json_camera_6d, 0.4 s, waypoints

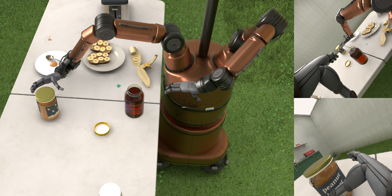R -474 -31 1735, 5 85 -53, -100 1 -7, 81, tips 13 -31 89, 18 110 90, 3 111 91, -10 111 88. L 148 -9 1551, -23 57 79, 95 31 5, 81, tips 13 31 89, 18 -110 90, 4 -110 91, -10 -111 87. Camera 1399, 3 -66 -75
{"right": {"position": [-0.474, -0.031, 1.735], "rotation": [0.052, -0.528, -0.847, -0.997, 0.014, -0.069], "gripper": 0.081, "thumb": [0.013, -0.031, 0.089], "index": [0.018, 0.110, 0.090], "middle": [0.003, 0.111, 0.091], "ring": [-0.010, 0.111, 0.088]}, "left": {"position": [0.148, -0.009, 1.551], "rotation": [0.219, -0.763, 0.608, 0.948, 0.313, 0.052], "gripper": 0.081, "thumb": [0.013, 0.031, 0.089], "index": [0.018, -0.110, 0.090], "middle": [0.004, -0.110, 0.091], "ring": [-0.010, -0.111, 0.087]}}

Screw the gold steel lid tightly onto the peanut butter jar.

{"right": {"position": [-0.474, -0.110, 1.714], "rotation": [0.052, -0.529, -0.847, -0.997, 0.015, -0.070], "gripper": 0.081, "thumb": [0.013, -0.032, 0.089], "index": [0.018, 0.111, 0.089], "middle": [0.003, 0.111, 0.090], "ring": [-0.010, 0.111, 0.087]}, "left": {"position": [0.148, -0.009, 1.551], "rotation": [0.218, -0.763, 0.608, 0.948, 0.313, 0.052], "gripper": 0.081, "thumb": [0.013, 0.031, 0.089], "index": [0.018, -0.111, 0.090], "middle": [0.004, -0.110, 0.091], "ring": [-0.010, -0.111, 0.087]}}
